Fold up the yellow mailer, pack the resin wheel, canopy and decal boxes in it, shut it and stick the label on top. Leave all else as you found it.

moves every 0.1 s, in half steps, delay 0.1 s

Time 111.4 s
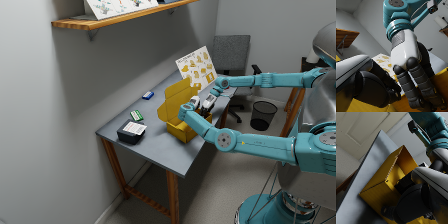C537 R547675465486599506424493436010t516534624i520559625m505559624e641631488 L535662472523580556470560426001t515461624i521446626m504444625e552633369

R500478498t500495501i501504501m499507501 L480470467t500502500i500498499m500499500
R500474500503500496500t499492500i500507500m500508501 L475480460t500507500i500493499m500493500
R500468500503500496500t499497500i500503500m500503501 L467490452t500502500i500497500m500498500
R498458498503500496500t500494500i500507500m500506500 L463494450t500507500i500494500m500494500
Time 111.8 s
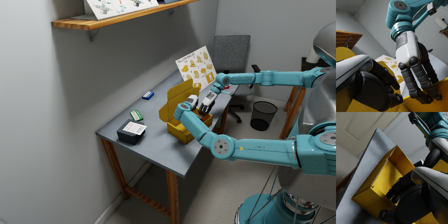C537 R548669465489599509421496439028t515526624i521568625m504569625e641628489 L530656464523580555471560426012t515466624i521440625m504439625e547633361

R505450495501500496500m500503500 L463494450t500502500i500498500m500498500
R535454477 L463494450t500507500i500493500m500493500
R568458457 L464494448t500502500i500498500m500498500
R584462446t500499500e556484528 L466494448t500507500i500494500m500494500
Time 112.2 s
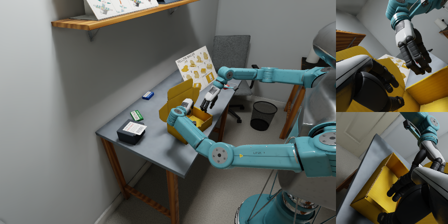C537 R555658460490599510421499439037t515521624i521573626m504573625e644623492 L521655451523580556471560426024t515472624i521434625m504434625e542634351

R587462442 L465496450t500502500i500498500m500498500
R587464442 L463496450t500507500i500493500m500494500
R585464444 L461496449t500502500i500498500m500498500
R573468453 L463494450t500507500i500494500m500494500e486486471
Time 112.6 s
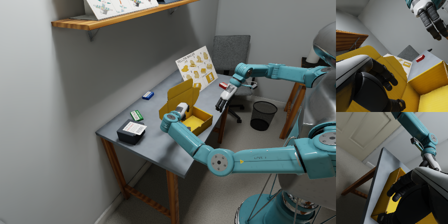C537 R571651449490599510421498439037t515521624i521573626m504573625e652621496 L514654441523580556471560426033t515477624i521429626m504429625e540634346

R554476464500500498500 L462494445500500502500t500502500i500499500m500498500
R531488480 L456496424491500513500t500507500i500494500m500494500
L452498403483500521500t500511500i500490500m500490500
R500500498 L450496392478500526500t500515500i500485500m500485500
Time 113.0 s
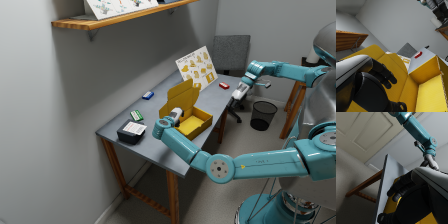C537 R581647443490599511421499439037t515521624i521573626m504573625e657618497 L505653427518583552467555423044t515483624i521424626m504424625e537632338

L450496392478500528500t500517500i500483500m500483500
L450496392478500526500t501515500i500486500m500485500
L450498392478500526500m500491500e491470433
L450498392478500526500t500504500e495468434
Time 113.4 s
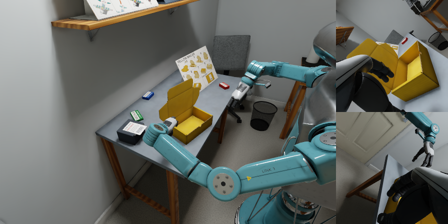C537 R581647443491599510421499439037t515521624i521573626m504573625e657618497 L494652403500592539458535416084t515503625i522404626m504403626e534627322

L450498392478500526500e502472439
L450500392478500526500e503474445
L452498394480500527500
L459498410483500523500
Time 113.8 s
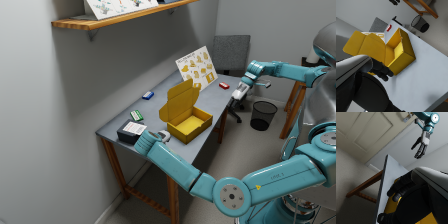C537 R581647443491599510421499439037t515521624i521573626m504573625e657619497 L482652378480595524454512412088t515505625i521402626m504402625e533621309

L469500432486500518500
L483500462492500511500
hold
hold
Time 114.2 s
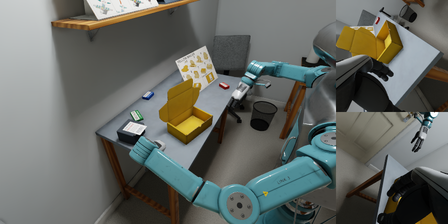C537 R581647443491599510421499439037t515521624i521573626m504573625e657619497 L476652366470594516453500412088t515505625i521402626m504402625e535618302

hold
hold
hold
R500500498
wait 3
B502502497
B509506488
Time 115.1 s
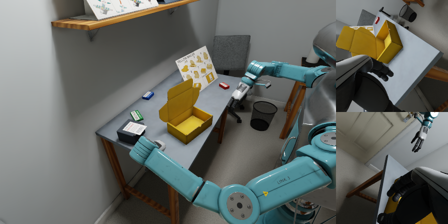C537 R581646443491599510421499439037t515521624i521573626m504573625e657619497 L476652367470594516453500412088t515505625i521402626m504402625e534618302

B519512475
B529518463
B538523452
B544527443
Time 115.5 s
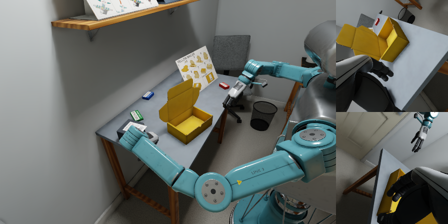C537 R577646449492599511416499446037t515521624i521573626m504573625e657619497 L466652382471594519445500416088t515505625i521402626m504402625e522618311

B549530437
B553531432
B555531430
B554531431
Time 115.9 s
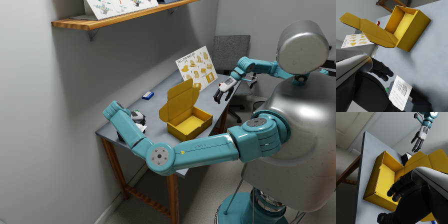C537 R569646465494599513407499464037t515521624i521573626m504573625e657619496 L447652422476594524430500429088t515505625i521402626m504402625e489618339

R502500500 B552530434
B547528440
B540525447
B533520457
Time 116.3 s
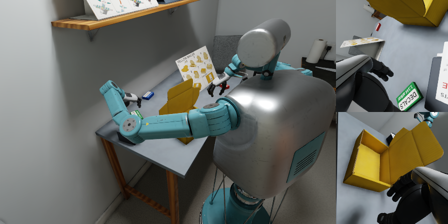C537 R565647482497599513401499483037t515521624i521573626m504573625e658619495 L436652464481594528417500444088t515505625i521402626m504402625e461618376

B524515468
B514509481
B505503493
hold
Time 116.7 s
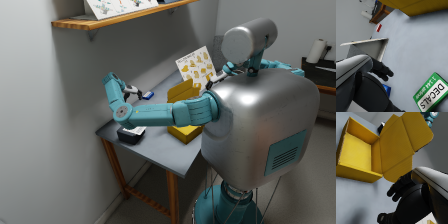C537 R564647490498599514400499492037t515521624i521573626m504573625e658619495 L435652483484594530412500452088t515505625i521402626m504402625e449618397

hold
hold
hold
hold
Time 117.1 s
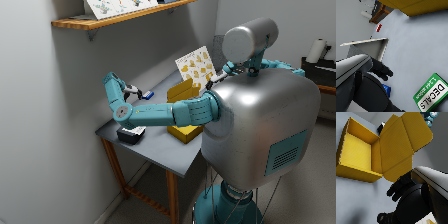C537 R565647490498599514400499492037t515521624i521573626m504573625e658619495 L435652482483594530413500451088t515505625i521402626m504402625e450618397

L500504500
L502532502500502500500
L503562505500504500500
L505574507500504500500
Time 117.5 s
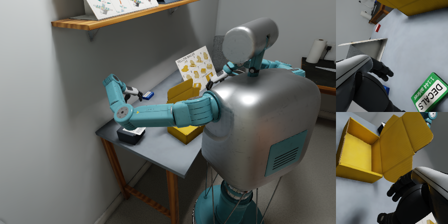C537 R565647490498599514400499492037t515521624i521573626m504573625e658619495 L436657483484594530412500452088t515505625i521402626m504402625e450620397

L505574507500504500500t500499500m500501500
L503572505500504500500t500496501i500502500
L502568502t500499500i500501500m500502500
L502560502t500499500m500501500
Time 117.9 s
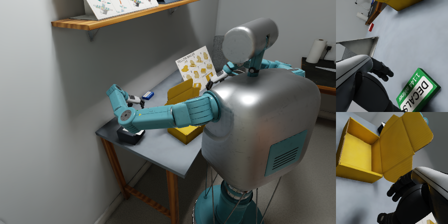C537 R565647490498599514400499492037t515521624i521573626m504573625e658619495 L436672484485594531411500455085t515503625i521404626m504402625e452626399

L502550500t500494501i499503501m500502500
L500536500t500498500i500503500m500504500
L500522500t500499499
L500510500i500501499
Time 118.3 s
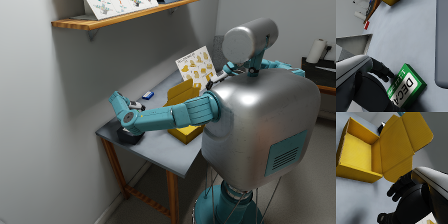C537 R565647490498599514400499492037t515521624i521573626m504573625e658619495 L436682484485594531411500455079t515500625i521407626m504406625e455630401

L500504500t500501500i500499500
Lt500493501i500505501m500503500
Lt500490501i500506501m500505500
Lt500486500i500509500m500506499
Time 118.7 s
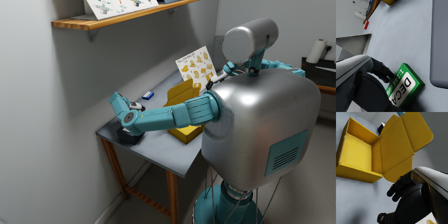C537 R565646490498599514400499492037t515521624i521573626m504573625e658619495 L436683484485594531411500455071t515495625i521408626m504410625e455631401

Lt500489500i500509500m500505500
Lt500490499i500509499m500505499
Lt500491498i500510499m500507499
Lt501490498i500511499m500509499
Lt501488498i500512499m500509500
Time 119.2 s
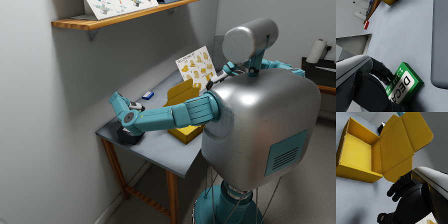C537 R565647490498599514400499492037t515521624i521573626m504573625e658619495 L436683484485594531411501455054t515485625i521416625m504416625e455631401

Lt501486498i500512499m500509500
hold
Lt500485498
hold
R502492502500500502500 L500496500
R509446514497504516500 L500468500
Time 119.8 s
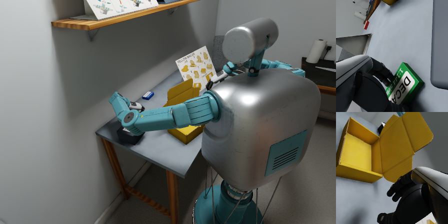C537 R565646490498599514400499492037t515521624i521573626m504573625e658618495 L436683484485594531411500455053t516486625i521418625m504418625e455631401

R518398524492510531500 L506434499
R525374529491512537500 L536412495502496492500e480472467
R525372529490512539500 L565406491502490482500e479476451
R523372529490512539500 L580406486502488478500e482480449
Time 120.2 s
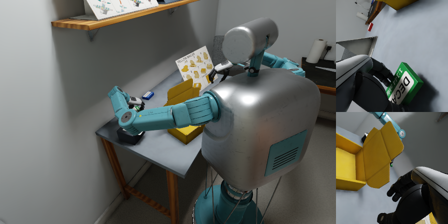C537 R567628494480598510402480498037t515521624i521573626m504573625e666614492 L440671484486594531411502454053t516486625i521419625m504419626e452627397

R522378531491512537500 L584406486503488476500e485482454
R521394527491510533500 L584404486503488476500
R516420520493506525500 L584404486503488476500
R508456512497504514500 L584404486503488476500
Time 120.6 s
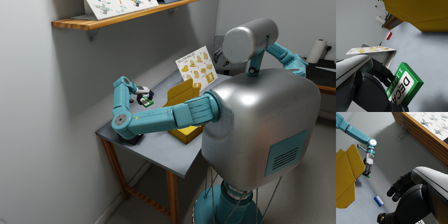C537 R571602500456589506411455508037t515521624i521573626m504573625e674609488 L458651481498595532418517446053t516486625i521419625m504419626e449622387

R501484504 L584404486503488476500
L584406486503488476500
L582406486503488476500
R500502500 L582406486503488476500
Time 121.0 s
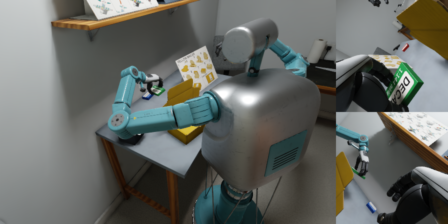C537 R572596501450587506414450510037t515521624i521573626m504573625e674608488 L476630478511593534427531439053t516486625i521419625m504419626e447618383

L582406486502488478500e495472505
L584406486502488478500
L582408486503488476500
L569422490502490480500
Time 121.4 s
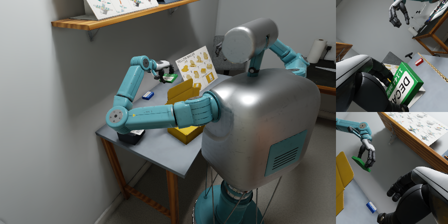C537 R572596501450587506414450510037t515521624i521573626m504573625e674608488 L495609475522590537439542433053t516486625i521419625m504419626e446612385

L553442492503492484500
L529468496
L511488498501498496500
hold
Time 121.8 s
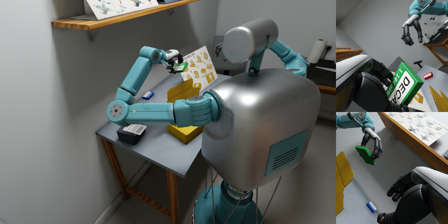C537 R572596501450587506414450510037t515521624i521573626m504573625e674608488 L507596473529587540448550431053t516486625i521419625m504419626e446609390

hold
B500500501
B499499505
B499499513
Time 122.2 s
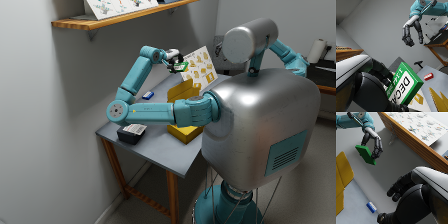C537 R571596501450587506414450509037t515521624i521573626m504573625e674608488 L507596473529587541449550430053t516486625i521419625m504419626e447609389

B499499522
B499499531
B499499540
B498498548
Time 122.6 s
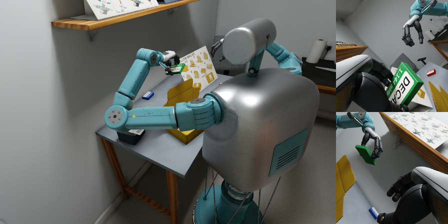C537 R561596499450587501413450501037t515521624i521573626m504573625e665608496 L499596465526587543456550426053t516486625i521419625m504419626e447609376

B498498554
B498497561
B498497567
B497497571
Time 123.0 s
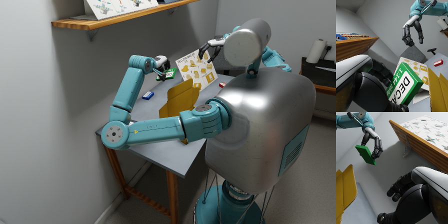C537 R544596494451587493414450488037t515521624i521573626m504573625e650608506 L489596450518586547468550420053t516486625i521419625m504419626e451609358

B497497574
L500500498 B497497577
B498497579
B498497579
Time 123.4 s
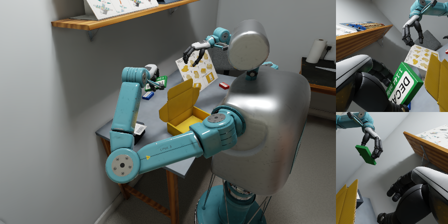C537 R522596481454587482419450468037t515521624i521573626m504573625e622608517 L478596426507586550488550414053t516486625i521419625m504419626e462609327

B497496578
Lt499485498i500509499m501507498 B497496577
B497497574
B498498570
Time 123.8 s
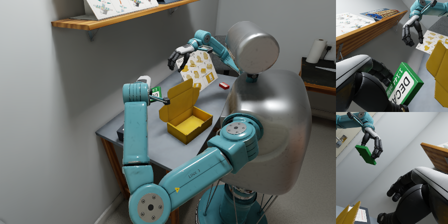C537 R502596463459587471430450449037t515521624i521573626m504573625e591608522 L473596399495586550509550414053t515486625i521419625m504419625e481609299

B498498565
B498497559
B498497552
B498498545
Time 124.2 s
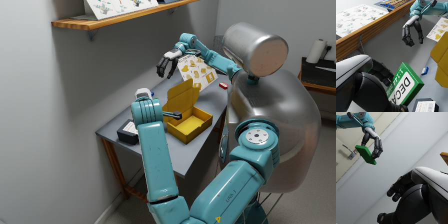C537 R490596445466587464441450437037t515521624i521573626m504573625e564608520 L474596376485586548525550417053t515486625i521419625m505419625e502609280

B499499538
B499499529
B499499520
B499500511
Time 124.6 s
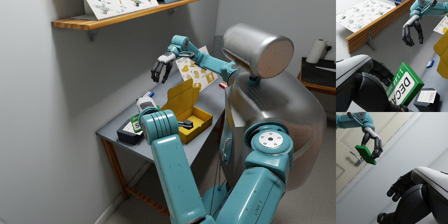C537 R485596434470587460448450431037t515521624i521573626m504573625e549608517 L476596364480586546534550421053t515486625i521419625m505419625e516609270

Lt501485498
hold
hold
hold
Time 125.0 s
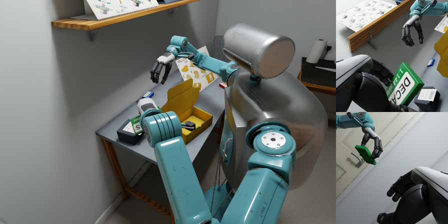C537 R484596433470587460449450430037t515521624i521573626m504573625e547608516 L476596363480586546535550421053t515486625i521419625m505419625e519609269

Lt502484498
hold
hold
L521528539494514507500
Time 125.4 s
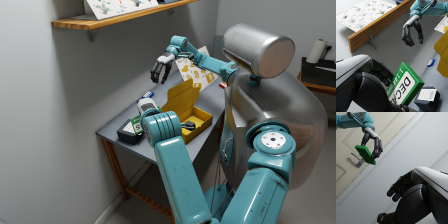C537 R484596433470587460449450430037t515521624i521573626m504573625e547608516 L477596363480587546535550421053t516487625i521419625m505419625e519609269

L541558578487528512500
L550570596485534513500
L550570596487536514500
L553570592487536514500
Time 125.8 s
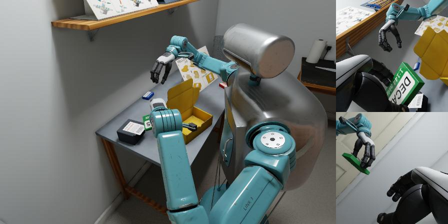C537 R484596433470587460449450430037t515521624i521573626m504573625e547608516 L485608379481589542514545412053t516487625i521419625m505419625e512613276

L553568592487534516500
L550568594485534515500
L550568594485534513500
L551568592487534514500
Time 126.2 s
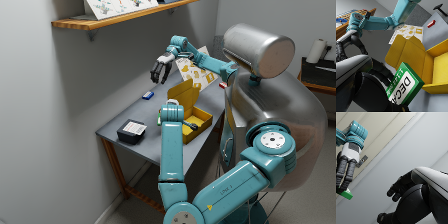C537 R484596433470587460449450430037t515521624i521573626m504573625e547608516 L496624399482591537486535407053t516487625i521419625m505419625e501619292

L551568592487534514500e470514596
L551568592487534514500
L550568594487534516500
L550570594487534516500
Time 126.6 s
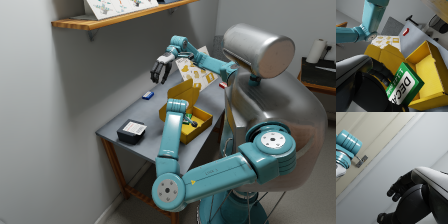C537 R484596433470587460449450430037t515521624i521573626m504573625e547608516 L507639419481593532459523411053t516487625i521419625m505419625e495623314

L551570592487534514500
L551568592487534514500
L549566591487532514500e512488611
L541556578487528512500e512466594
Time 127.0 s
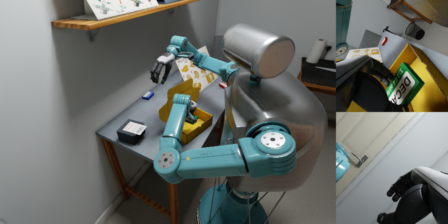C537 R484596433470587460449450430037t515521624i521573626m504573625e547608516 L518654439479594527436508423053t516487625i521419625m505419625e495625338

L531544559492522509500e510458573
L516524532497512505500e506472540
hold
hold
